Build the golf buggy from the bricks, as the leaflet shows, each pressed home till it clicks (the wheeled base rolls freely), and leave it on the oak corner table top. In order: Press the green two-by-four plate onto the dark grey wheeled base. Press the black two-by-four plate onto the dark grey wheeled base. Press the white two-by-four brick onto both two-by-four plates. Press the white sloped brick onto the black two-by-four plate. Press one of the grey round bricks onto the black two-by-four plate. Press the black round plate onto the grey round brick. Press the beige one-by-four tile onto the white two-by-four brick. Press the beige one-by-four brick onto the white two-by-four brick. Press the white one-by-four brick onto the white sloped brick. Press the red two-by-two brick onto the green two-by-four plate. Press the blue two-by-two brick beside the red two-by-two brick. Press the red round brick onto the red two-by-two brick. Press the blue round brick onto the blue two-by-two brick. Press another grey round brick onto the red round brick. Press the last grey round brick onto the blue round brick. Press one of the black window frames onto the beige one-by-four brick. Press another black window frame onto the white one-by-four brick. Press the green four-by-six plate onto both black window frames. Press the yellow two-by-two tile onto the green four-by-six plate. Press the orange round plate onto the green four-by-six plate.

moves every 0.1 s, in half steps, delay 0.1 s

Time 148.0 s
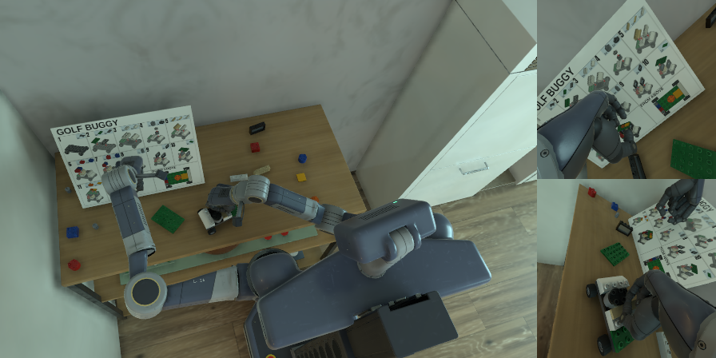C562 R482802380498600500404498527000t517541604i519551606m507544564r490542557l478541552e575791370 L420777392500600500517500402011t517471607i518435608m506457574r490460566l478461559e449729294

R504526500
R504518500
R506510500
R506504500
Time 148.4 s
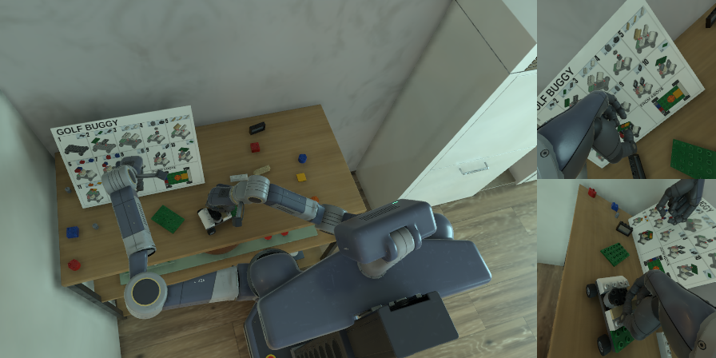C562 R482802380499600500404499527000t517541604i519551606m507545563r490543556l478541551e575791370 L420777393500600500517500402011t517471607i518435608m506457574r490460566l478461559e449729294

R504500500
R504498500
R504496499i502490493
Rt502510494
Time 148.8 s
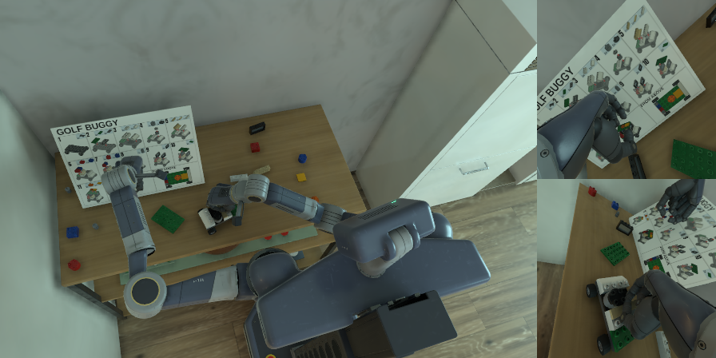C562 R483802380500600500404500527000t517541605i519551608m507545563r490543556l478541551e575790371 L420777393500600500517500402011t517471607i518435608m506457574r490460566l478461559e449729294

Ri502489493
R502498499
hold
hold
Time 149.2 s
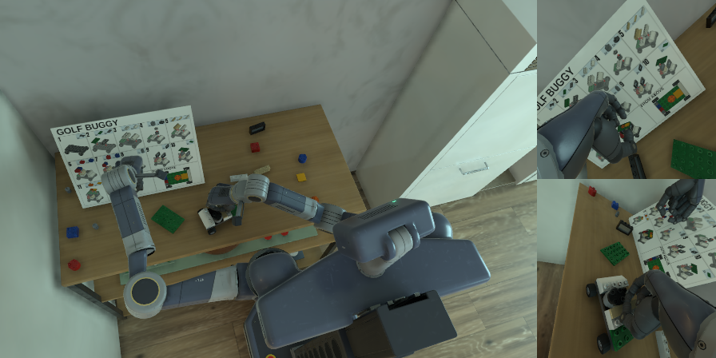C562 R483802380500600500404500527000t517541605i520550608m507545563r490543556l478541551e575790371 L420777393500600500517500402011t517471607i518435608m506457574r490460566l478461559e449729294

R502502499t501509495i501491494m500500499r500500499l500501499
R502508499t501503498i501496497m500501497r500501498l500501498
R504512499t500500499i500499499m500500499r500500499l500501499
R504516499t501502499i500498498m500499503r500499502l501499502
